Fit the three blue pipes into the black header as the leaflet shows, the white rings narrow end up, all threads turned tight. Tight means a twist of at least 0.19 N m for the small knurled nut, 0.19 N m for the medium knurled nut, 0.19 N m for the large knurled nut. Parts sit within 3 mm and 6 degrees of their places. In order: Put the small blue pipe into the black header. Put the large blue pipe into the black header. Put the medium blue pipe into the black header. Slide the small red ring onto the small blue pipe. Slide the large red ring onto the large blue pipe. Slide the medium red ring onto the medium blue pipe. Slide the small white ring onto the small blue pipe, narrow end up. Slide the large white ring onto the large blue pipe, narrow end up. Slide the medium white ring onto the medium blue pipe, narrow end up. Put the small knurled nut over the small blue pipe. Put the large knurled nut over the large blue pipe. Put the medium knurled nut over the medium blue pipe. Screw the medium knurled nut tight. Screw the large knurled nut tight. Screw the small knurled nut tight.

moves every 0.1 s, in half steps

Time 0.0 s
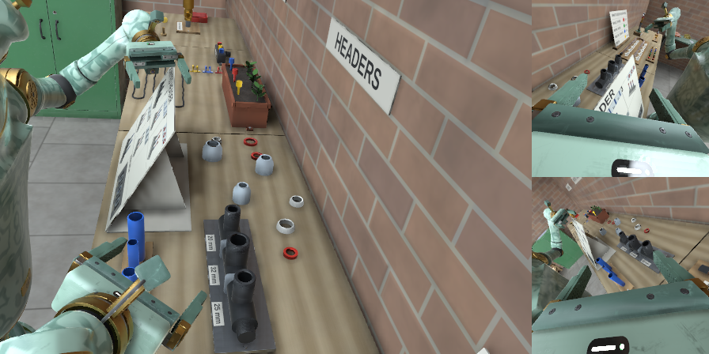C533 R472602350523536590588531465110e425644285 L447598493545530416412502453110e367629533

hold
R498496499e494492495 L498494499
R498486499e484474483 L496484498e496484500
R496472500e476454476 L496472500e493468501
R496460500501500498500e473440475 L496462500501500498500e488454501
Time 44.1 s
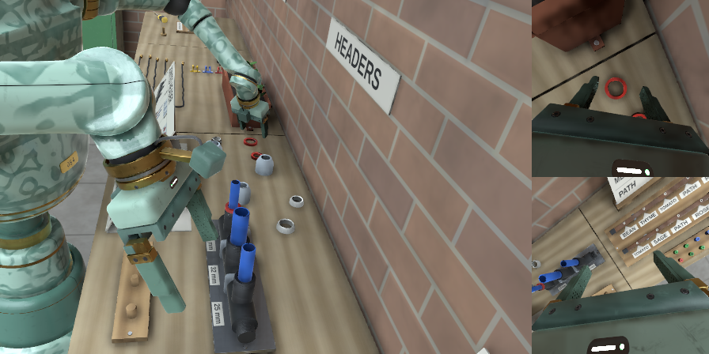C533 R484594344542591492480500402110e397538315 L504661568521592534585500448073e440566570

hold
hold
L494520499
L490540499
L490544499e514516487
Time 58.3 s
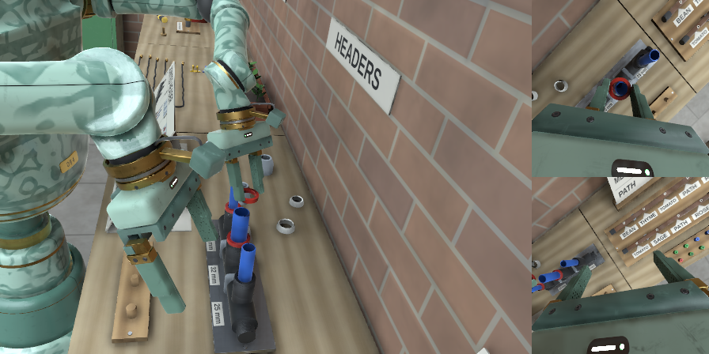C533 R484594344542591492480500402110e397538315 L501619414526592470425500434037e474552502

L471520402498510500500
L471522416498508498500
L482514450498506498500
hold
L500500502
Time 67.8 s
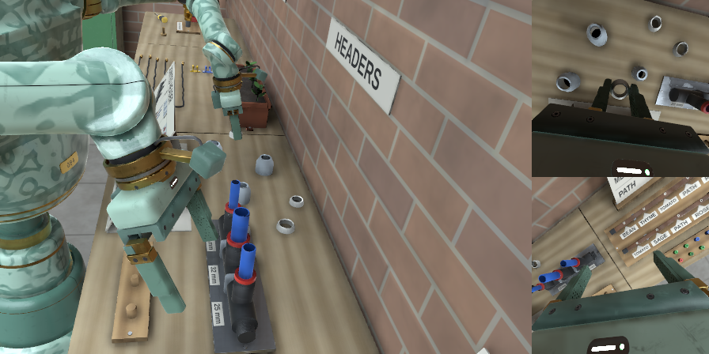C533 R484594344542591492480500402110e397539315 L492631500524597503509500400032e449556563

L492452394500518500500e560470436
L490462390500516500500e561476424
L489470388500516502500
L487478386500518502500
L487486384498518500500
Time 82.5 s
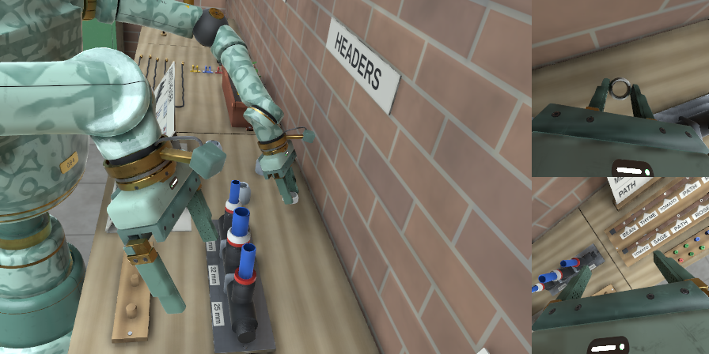C533 R484594344542591492480500402110e397539315 L528651467543589484463501407038e468572530

L455430420500520502500e515458476
L457430421500520502500
L457432421500520500500
L457430419500520500500
L455430418500520500500
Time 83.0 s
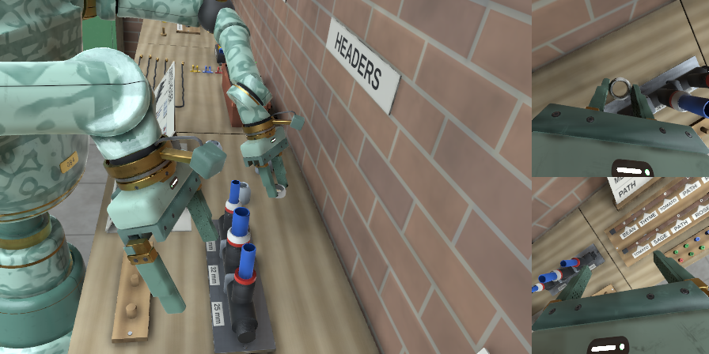C533 R484594344542591492480500402110e397538315 L517633446539589477447501415038e472562523

L455436416500520500500
L453442414500520502500
L454454408500522502500
L455466402498522500500
L453482398498522500500
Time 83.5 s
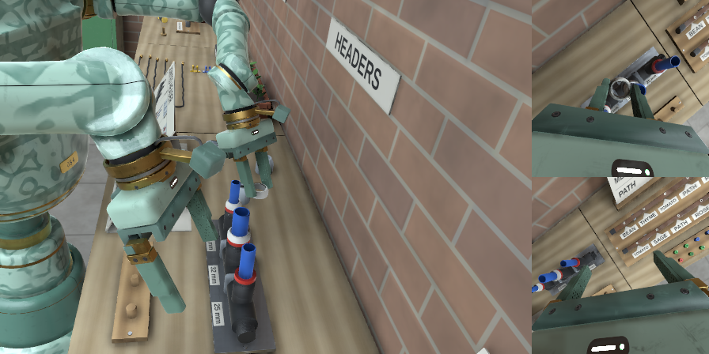C533 R484594344542591492480500402110e397538315 L505620422533589470432500426038e474555508

L455496398498522500500
L459510403500520500500
L467516416500516500500
L481512452498510500500
L494504483
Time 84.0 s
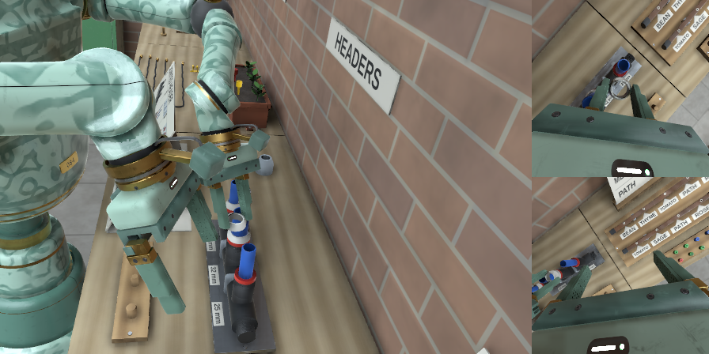C533 R484594344542591492480500402110e397538315 L496622400528589465422500438038e472558489

hold
L500498504
L502500498
L519504478
L533510461
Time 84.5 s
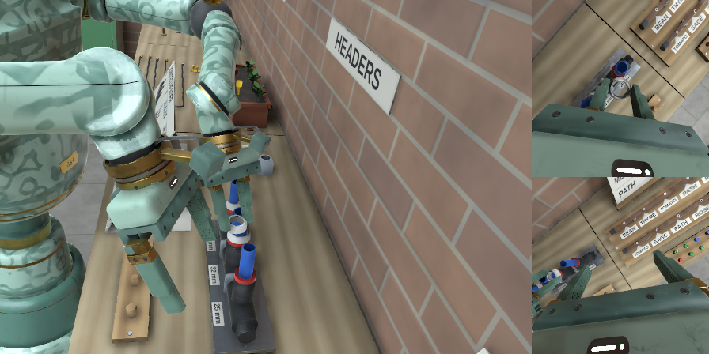C533 R484594344542591492480500402110e397538315 L498622398528589464422500438038e472559488

L535516460
L526522469
L514532483
L505540494
L500554502
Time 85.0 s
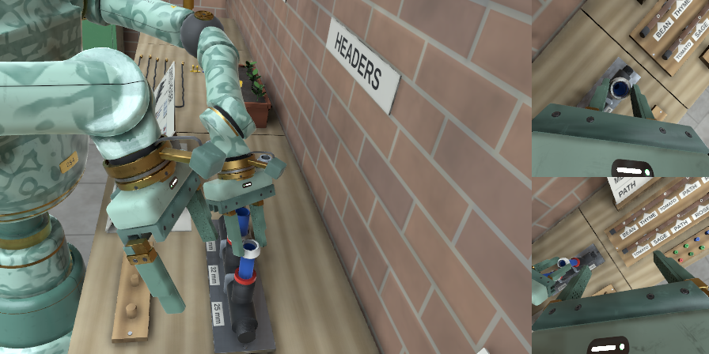C533 R484594344542591492480500402110e397538315 L503629391528589464422500438038e469565479

L498562502
L500556500
L500542500
L500522502
hold
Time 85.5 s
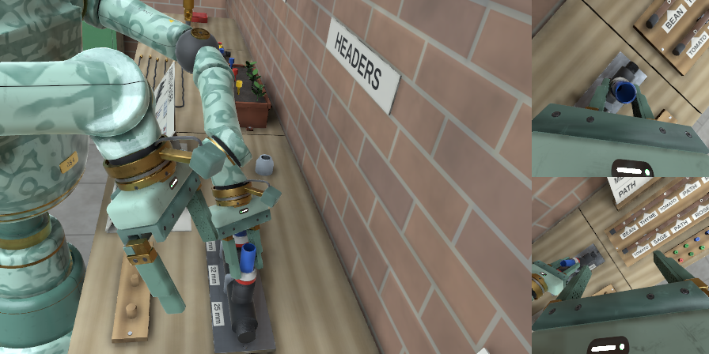C533 R484594344542591492480500402110e397538315 L503642391528589464421500438038e467572477

hold
L498500500500498500519
hold
hold
hold
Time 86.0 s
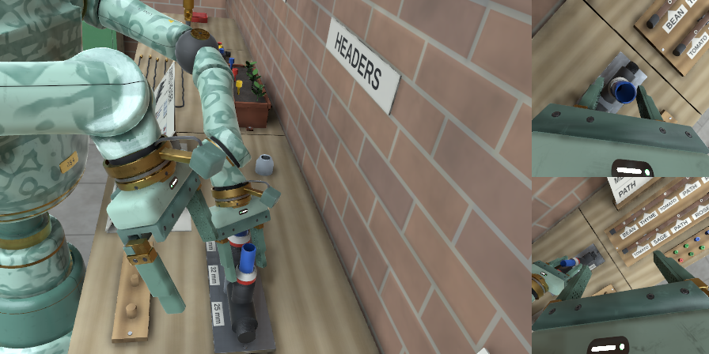C533 R484594344542591492480500402110e397538315 L503642391528589465422500437057e467573477

L500492502500500500517
L497464506
L496430516502498500500
L496412536502492502500
L496414556502488504500
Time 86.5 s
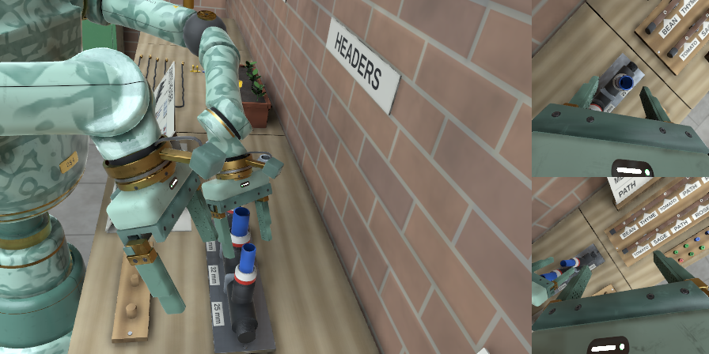C533 R484594344542591492480501402110e397538315 L503628396529590466424500435074e470564482

L501436581504486504500e522442575
L507462601504486504500e518456587
L509482612504486504500
L511492614504486504500
L513496614504486504500
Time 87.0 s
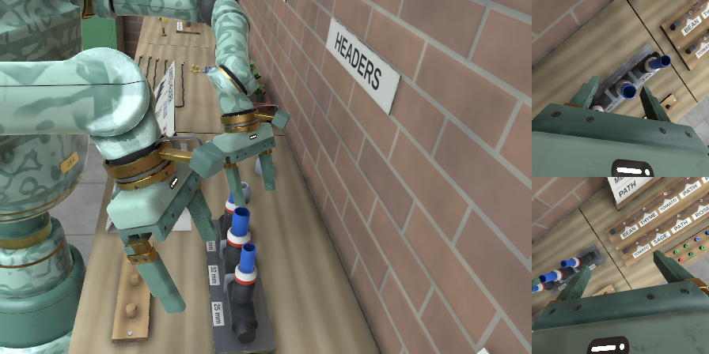C533 R484594344542591492480501402110e397538315 L505620423530591472433499426074e474554505

L513496614504486504500
L513498614504486504500
L511500616504486504500
L509510616504486504500
L505522611504486504500
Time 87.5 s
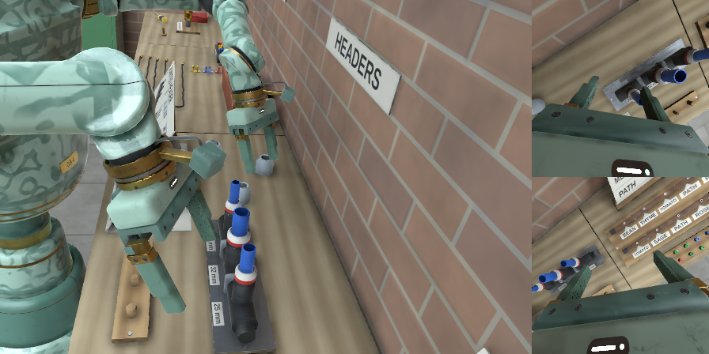C533 R484594344542591492480501402110e397538315 L508621452530593478443499418074e470553529

L500538607504484504500
L495552600504484502500
L488568589504484502500e474522551
L483578579504484504500
L480586568504486504500
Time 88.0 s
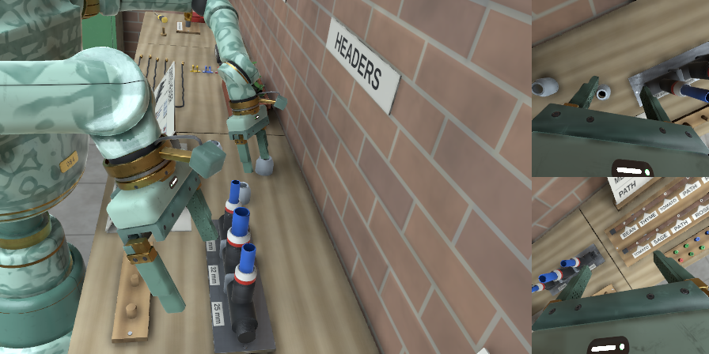C533 R484594344542591492480501402110e397538315 L505638476530594484455499410074e463558545

L477590560504486504500
L478586552504486502500
L481574546502488502500
L489544529
hold
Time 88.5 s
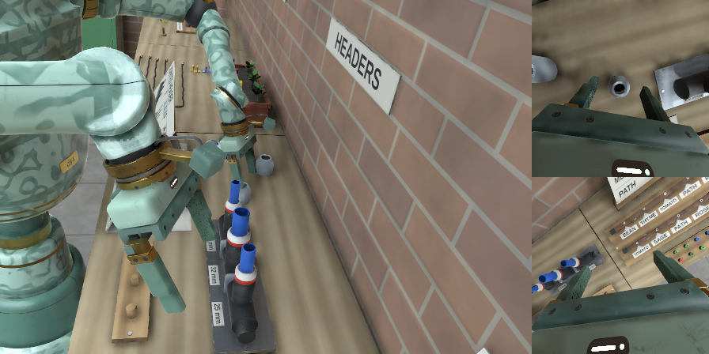C533 R484594344542591492480500402110e397538315 L501655487529595488463500407074e459568551

hold
hold
hold
L496518500
L494536499
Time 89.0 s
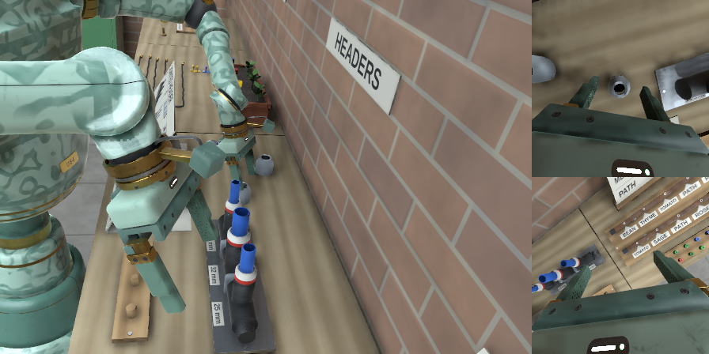C533 R484594344542591492480500402110e397538315 L500658487529595488463500407074e459569550

L494546499
L496544500
L498540500
L498534500e506514487
L500522500e505506491
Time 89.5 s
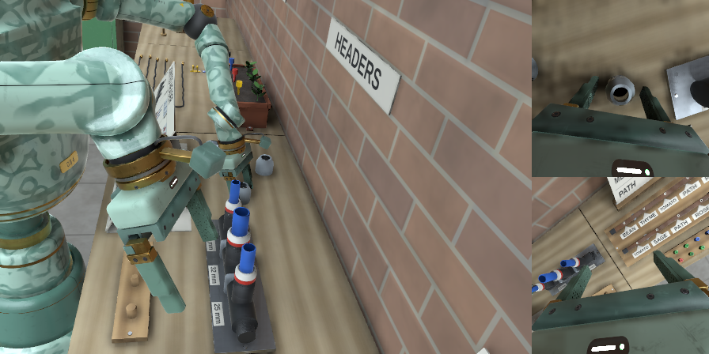C533 R484594344542591492480500402110e397538315 L499668486529595488463500407074e459575547

Le502502496
hold
hold
L498498500502500500462
hold
L500498500500500500500
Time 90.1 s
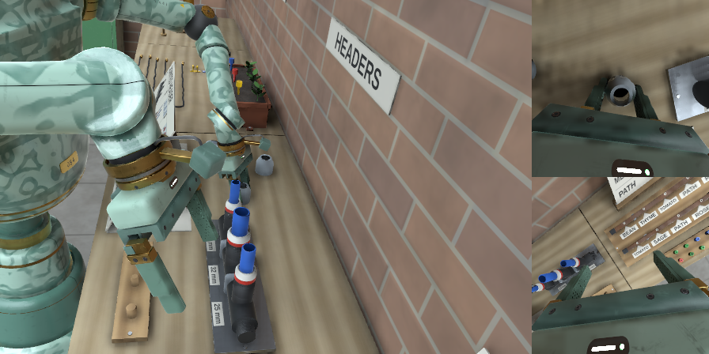C533 R484594344542591492480500402110e397538315 L500669486529595489463501407046e460575547

hold
L497482494500500500490
L490450481500502500490
L484422466500506500500
L477410455500508500500
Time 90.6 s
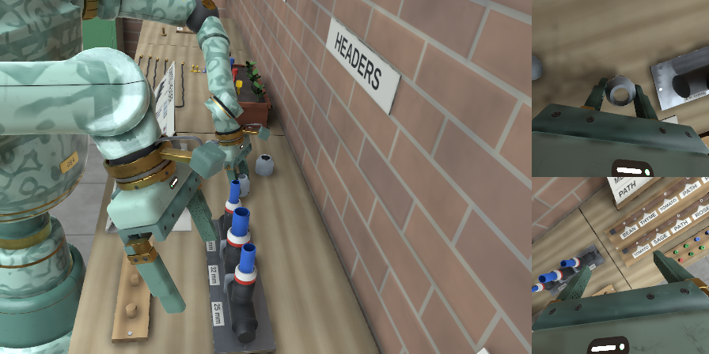C533 R484594344542591492480500402110e397538315 L497657482529595488461500408046e460571548

L474406447500510500500
L474406443500510500500
L477408439500508502500e521452472
L477412435500508502500e525448461
L476416429502510500500
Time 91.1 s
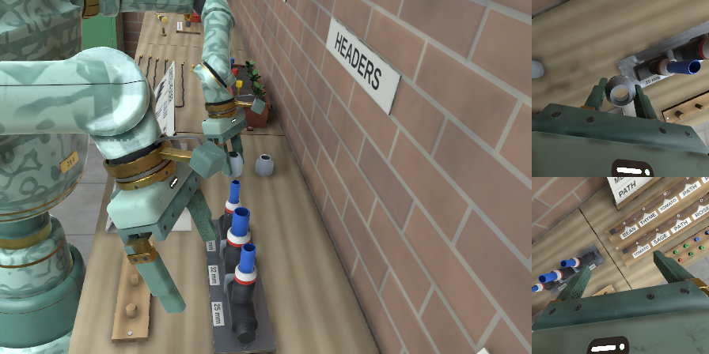C533 R484594344542591492480500402110e397538315 L491634466528595486454500411046e465559542

L473422422500510500500
L469436420500508502500
L464454423500508502500
L470472442500506500500
L483486472
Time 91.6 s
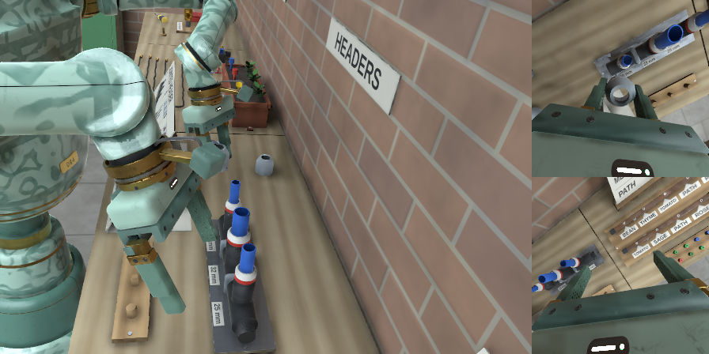C533 R484594344542591492480500402110e397538315 L484621448526595485448501415046e471551527

L495496493
hold
hold
hold
L524504485
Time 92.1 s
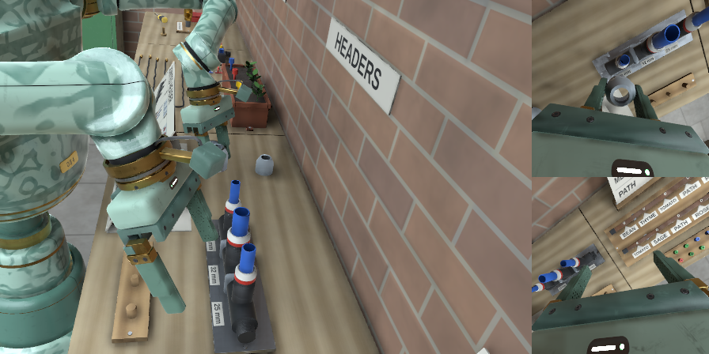C533 R484594344542591492480500402110e397538315 L484621447526595484448500415046e471551526

L546508471
L554514466
L546516469
L528520481
L509528493
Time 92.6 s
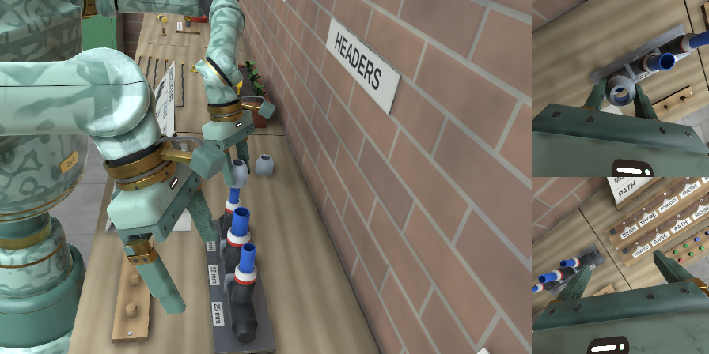C533 R484594344542591492480500402110e397538315 L495625440526595485448500415046e473554519

L500544500
L500558502
L498566500
L498564500
L498552500
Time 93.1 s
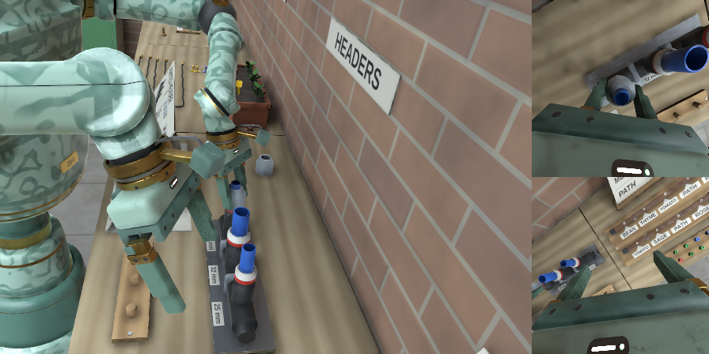C533 R484594344542591492480500402110e397538315 L495641440526595485448500415046e473563517

L498536502
L500518502
hold
hold
hold
